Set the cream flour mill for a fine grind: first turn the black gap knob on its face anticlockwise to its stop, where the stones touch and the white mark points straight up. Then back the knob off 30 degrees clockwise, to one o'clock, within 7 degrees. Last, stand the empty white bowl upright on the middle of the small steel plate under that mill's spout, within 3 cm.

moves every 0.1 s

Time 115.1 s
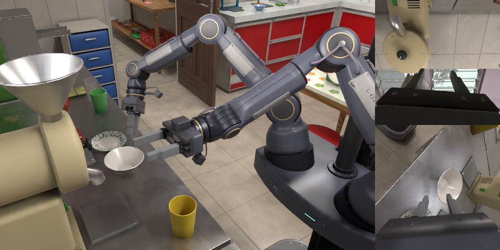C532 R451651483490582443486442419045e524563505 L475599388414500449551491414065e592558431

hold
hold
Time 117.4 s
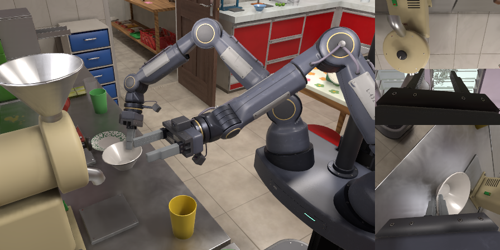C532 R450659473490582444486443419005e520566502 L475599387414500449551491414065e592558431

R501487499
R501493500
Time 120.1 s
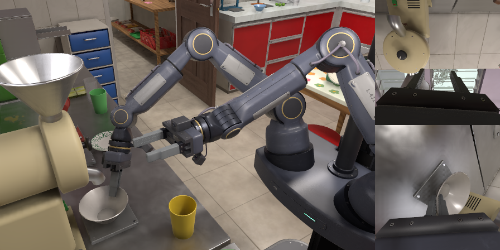C532 R446662417486582445489444418009e512567477 L475599387414500449551491414065e592558432

hold
hold
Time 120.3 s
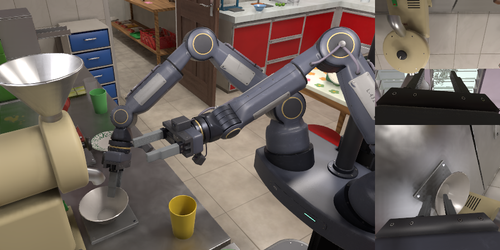C532 R446662417486582445489444418028e512567477 L475599388414500449551491414065e592558432

hold
R502497500500500500522
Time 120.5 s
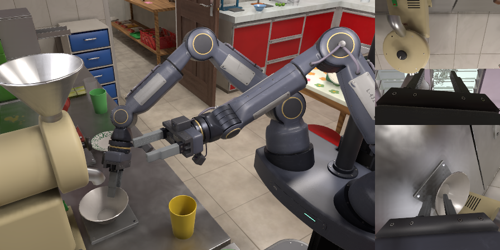C532 R446662417486582445489444418035e512567477 L475599388414500449551491414065e592558432

R503495502
R503490506
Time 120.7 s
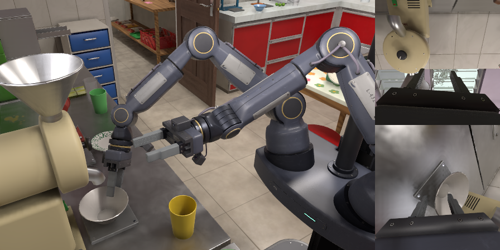C532 R447661418486582445489444418050e512566477 L475599387414500449551491414065e592558432

R504485510
R507480514500500500520
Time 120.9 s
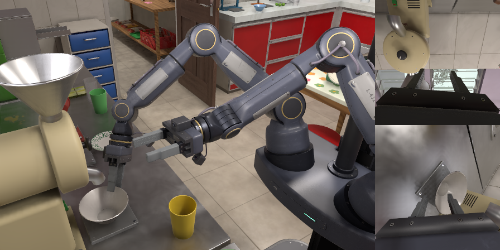C532 R447657421486582445489444418057e514564478 L475599388414500449551491414065e592558432

R511476518
R516474522
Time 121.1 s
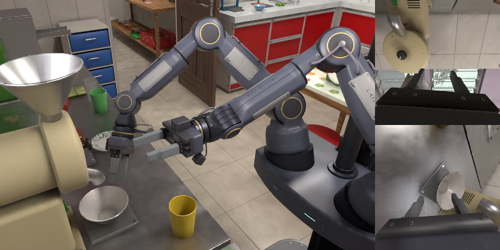C532 R450652425486582445489443418070e517561481 L475599388414500449551491414065e592558432

R521473526
R523474526
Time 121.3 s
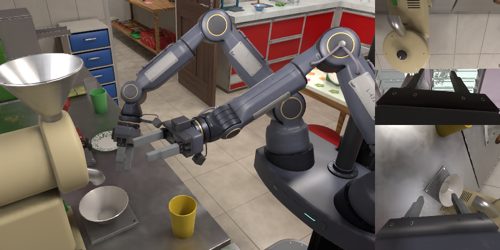C532 R454646431486582445489443418070e523556485 L475599388414500449551491414065e592558432

R523476525
R519482519
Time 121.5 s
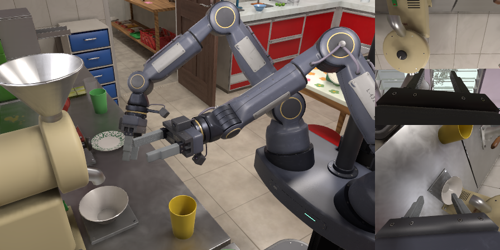C532 R459642436485582445489443418070e529551488 L475599388414500449551491414065e592558432

R513488513
R508493507
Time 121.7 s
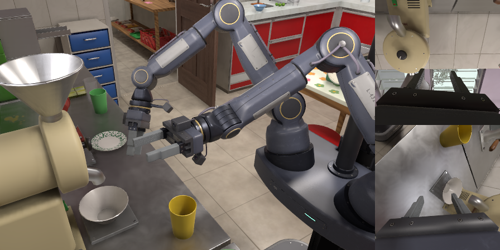C532 R461640439486582445489443418070e532549490 L475599388414500449551491414065e592558432

R503496502
hold
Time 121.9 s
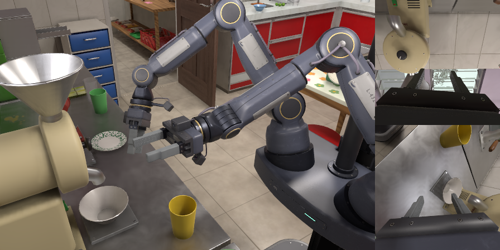C532 R461639439486582445489443418070e533549491 L475599388414500449551491414065e591558431

hold
hold
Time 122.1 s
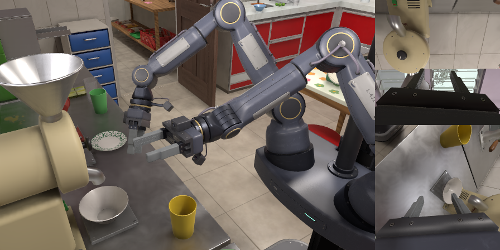C532 R461639439486582445489443418070e533549490 L475599388414500449551491414065e591558431

hold
hold
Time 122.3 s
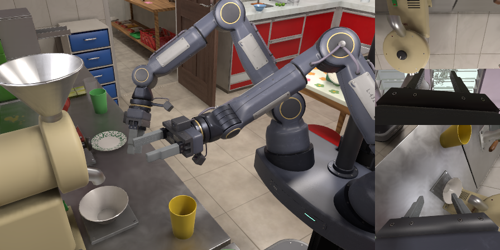C532 R461639439486582445489444418070e533549490 L475599388414500449551491414065e592558432

hold
hold
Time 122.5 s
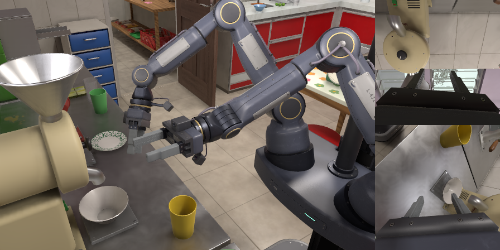C532 R461639439486582445489444418070e533549490 L475599388414500449551491414065e592558431

hold
hold
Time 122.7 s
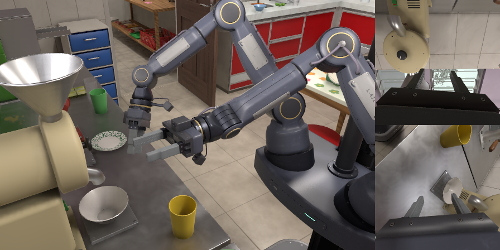C532 R461639439486582445489444418070e533549490 L475599388414500449551491414065e592558431

done
